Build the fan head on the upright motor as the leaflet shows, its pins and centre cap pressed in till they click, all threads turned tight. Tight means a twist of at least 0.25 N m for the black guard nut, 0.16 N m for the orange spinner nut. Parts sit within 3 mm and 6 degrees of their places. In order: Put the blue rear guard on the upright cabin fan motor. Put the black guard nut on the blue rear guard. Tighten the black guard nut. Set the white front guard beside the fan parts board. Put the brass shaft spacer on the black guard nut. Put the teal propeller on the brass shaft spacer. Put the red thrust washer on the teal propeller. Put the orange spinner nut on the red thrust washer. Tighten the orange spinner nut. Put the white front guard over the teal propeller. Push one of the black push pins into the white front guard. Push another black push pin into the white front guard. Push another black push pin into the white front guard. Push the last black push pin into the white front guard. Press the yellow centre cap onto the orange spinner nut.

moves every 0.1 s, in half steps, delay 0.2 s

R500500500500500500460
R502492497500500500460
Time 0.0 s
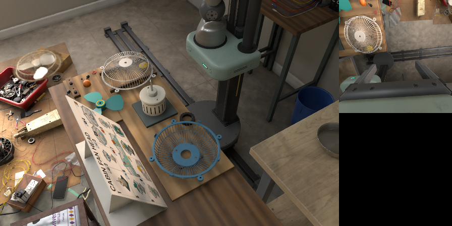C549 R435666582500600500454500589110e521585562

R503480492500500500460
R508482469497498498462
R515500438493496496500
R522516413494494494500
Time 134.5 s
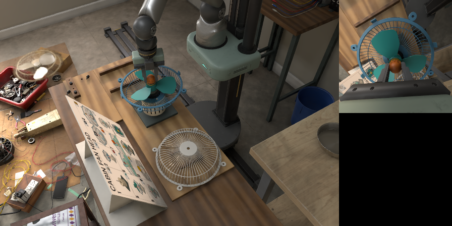C549 R471697465500600500600500497031e514591529

R498500499500514500500
hold
hold
R498500499500498500516
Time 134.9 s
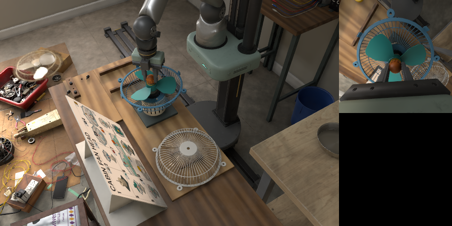C549 R471697465500600500596500471031e515591529

hold
hold
R500500500
R500500500500494500500
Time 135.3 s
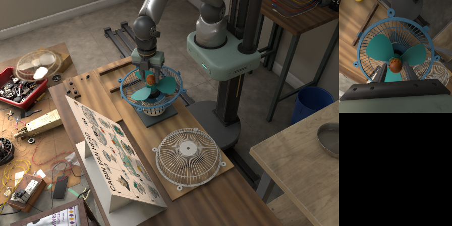C549 R471697465500600500596500472047e515591529

R500500500500470500500
R500500500500442500500
R500500500500416500500
R500500500500400500500
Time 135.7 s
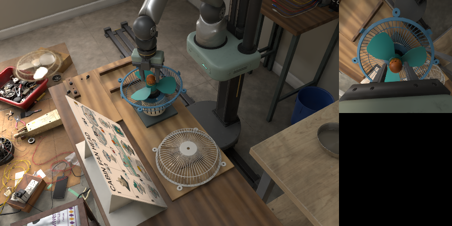C549 R471697465499600500600501495047e514591529

R500500500500392500500e481502511
R500502500501392498500
R499502502501392498500
R500500500500392500500
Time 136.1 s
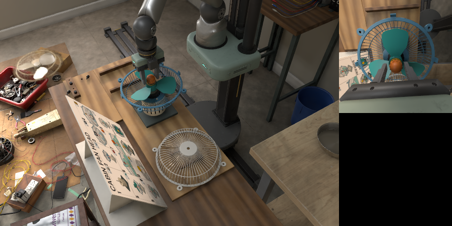C549 R471697465500600500574500567047e510591532

R500498500500390500500
R500500500500390500500
R500500500500392500500
R502500501500392500500
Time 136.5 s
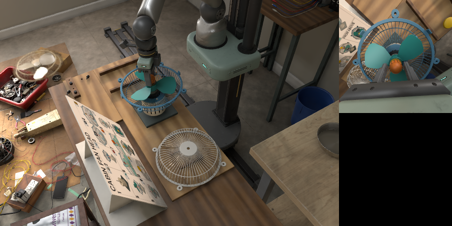C549 R471697465500600500501500600047e507592534

R500500500500392500500e477506516
R500500500500392500500
R499500502500392500500
R500500500500392500500
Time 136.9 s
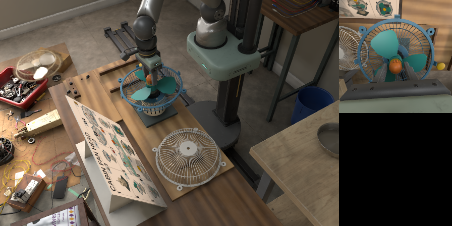C549 R471697465500600500427500569047e503593537

R500500500500392500500
R500500500500390500500
R500500500502390501500e467512517
R500502500502392501500
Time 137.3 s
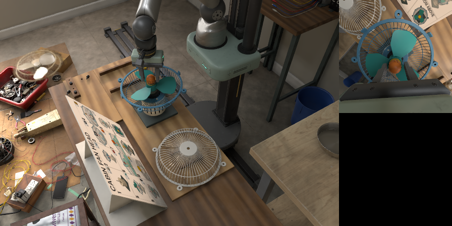C549 R471697465500600500400500493047e499594540

R500502500500392500500
R503500499500392500500
R500500500500392500500
R499500502501394498500
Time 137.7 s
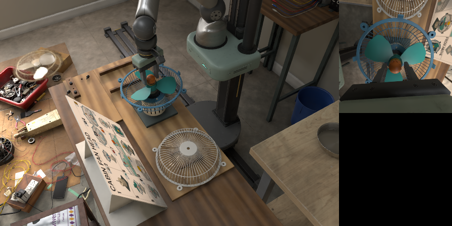C549 R471697465499600500438500422047e491597543

R500500500500408500500e461524519
R500500500500428500500
R500500500500458500500
hold
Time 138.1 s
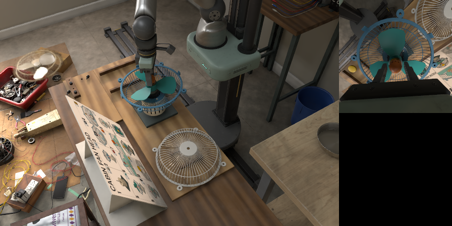C549 R471697465500600500502500400047e483602547

hold
hold
R500500500500500500460
R500500500500500500460
R500500500500500500464
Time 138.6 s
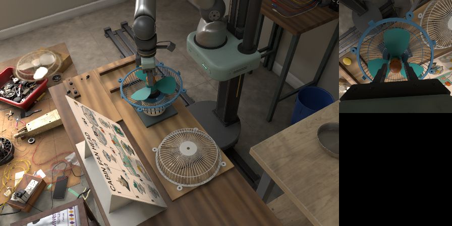C549 R471697465500600500508500400047e483602547

hold
R500500500500506500500
R500500500500530500500
R500500500500560500500
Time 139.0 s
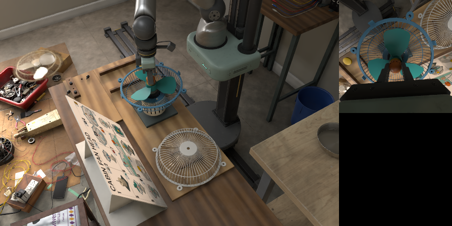C549 R471697465500600500508500400032e483602547

R500500500500584500500
R500500500500600500500
R500500500500608500500
R497500501500610500500
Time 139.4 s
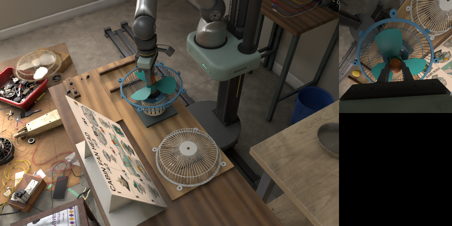C549 R471697465500600500459500409032e490598544

R497500501500608500500
R497500501500608500500
R497500501500608500500e523490487
R497500501500610500500
